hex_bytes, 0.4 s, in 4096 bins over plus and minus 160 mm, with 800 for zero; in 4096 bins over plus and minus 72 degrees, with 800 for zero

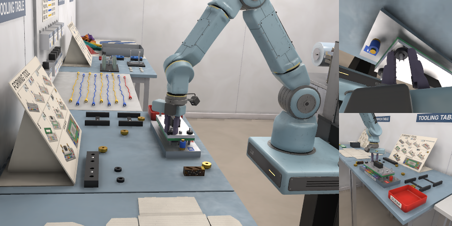R 41 404 1219, 0 100 0, -86 0 52, 19. Base. Camera 480, 2 27 96, 100 -7 0

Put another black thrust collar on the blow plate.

8008008008008008008F9800800800
